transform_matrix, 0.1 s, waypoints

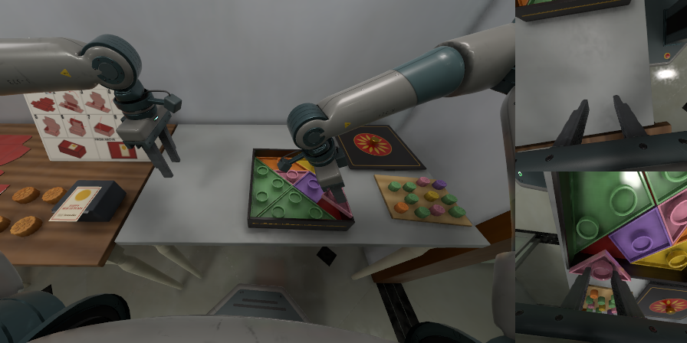R 432 -208 876, 3 -53 -85, 100 4 1, 40. L 450 276 931, 0 0 -100, -100 -3 0, 49. Base. Camera 133 6 1289, 66 5 -75, 7 -100 0
right matrix: -0.027 0.999 0.027 0.432 0.847 0.038 -0.530 -0.208 -0.531 0.009 -0.847 0.876; gripper: 0.040
left matrix: 0.033 -0.999 -0.002 0.450 -0.999 -0.033 0.000 0.276 0.000 0.002 -1.000 0.931; gripper: 0.049
base: 0.000 0.000 0.000

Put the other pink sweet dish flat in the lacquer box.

right matrix: -0.029 0.999 0.030 0.432 0.847 0.041 -0.529 -0.209 -0.530 0.010 -0.848 0.856; gripper: 0.025
left matrix: 0.036 -0.999 -0.003 0.451 -0.999 -0.036 0.001 0.275 -0.001 0.003 -1.000 0.931; gripper: 0.050
